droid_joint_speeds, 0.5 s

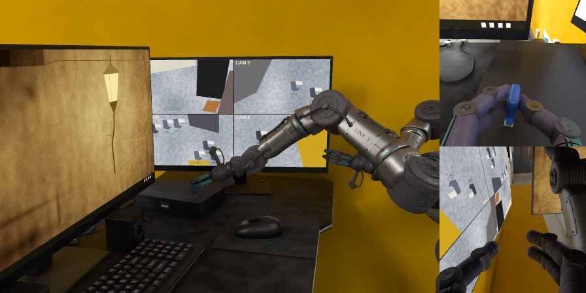R joints 108 5 61 122 -22 81 -143, 332 113 154, 72 64 26, -67 74 0, 22, tips 0 -17 96, 8 16 97, -8 16 97. L joints 124 0 -31 82 36 14 85, 495 413 80, 67 61 -42, 65 -76 -4, 2, tips 0 7 95, 8 -6 97, -8 -7 96. Torso joints 131. Camera -493 910 413, 85 -49 -21, -50 -87 -1

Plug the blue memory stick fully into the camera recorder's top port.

[0.00, 0.00, 0.00, 0.00, 0.00, 0.00, 0.00, 0.73, 0.000, 0.000, 0.000, 0.000, 0.000, 0.000, 0.000, 0.000, 0.000, 0.00, 0.00, 0.01, 0.02, 0.00, 0.02, 0.00, 1.00, 0.000, 0.000, 0.000, 0.000, 0.000, 0.000, 0.000, 0.000, 0.000, 0.000]
